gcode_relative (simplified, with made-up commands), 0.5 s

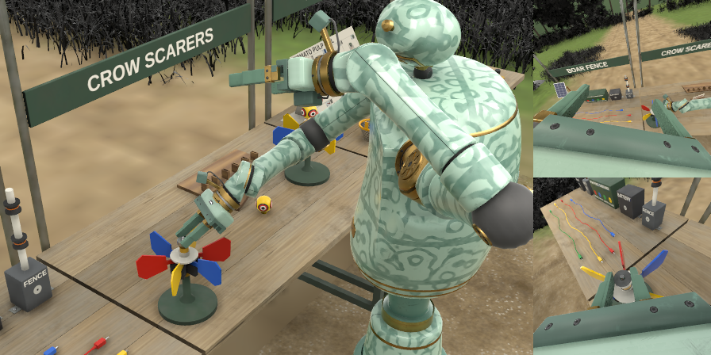R 541 -44 207, 73 34 -60, 42 -91 0, 28. L 348 257 736, 84 -45 -32, -55 -73 -42, 110. Base. Camera 299 1385 1221, 3 -86 -51, -100 -3 0

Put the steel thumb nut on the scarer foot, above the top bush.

T1 G91 G1 X0.0 Y-0.7 Z-0.9 A0.1 B0.3 C0.0 S46.4
